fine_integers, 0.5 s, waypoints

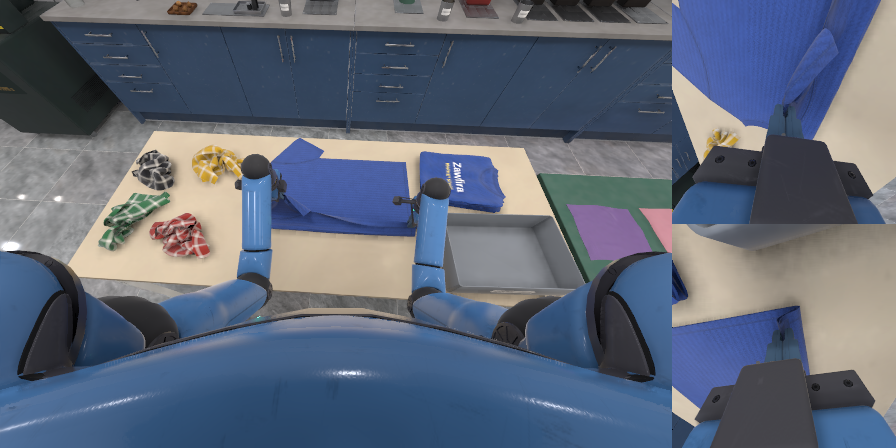R 494 -285 63, 5 0 -100, -100 6 -5, 4. L 569 207 140, 30 -2 -96, -95 7 -30, 5. Base. Head 0 62. Camera 94 0 810, 47 0 -88, 0 -100 0
49420,-28535,6293,-21223,22605,-576,446,56942,20676,14013,-19923,21342,-3232,484,0,0,0,18,10827

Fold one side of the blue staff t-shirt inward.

51003,-28613,5066,-21324,22713,-373,0,61556,20347,10404,-20334,21786,-2419,636,-8,4,1,23,10826
